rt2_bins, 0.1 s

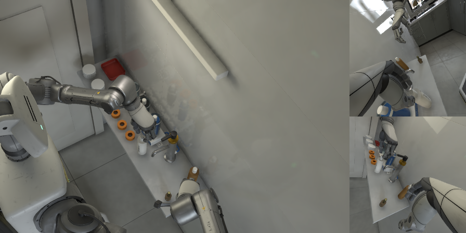R 464 -209 182, 0 0 -100, 76 65 0, 60, tips 12 13 134, 26 88 135, 7 89 135, -11 43 71. L 473 99 150, 0 0 -100, -35 94 0, 27, tips 15 -29 134, 25 -73 136, 7 -72 136, -11 -43 71. Base. Camera 81 -546 1600, 33 39 -86, 85 -53 8

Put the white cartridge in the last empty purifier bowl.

0 128 128 128 128 128 128 108 128 128 128 128 128 128 128 128 128 128 128 128 128 128 124 128 128 128 207 129 126 128 128 130 128 128 130 128 128 128 128 128 128 128
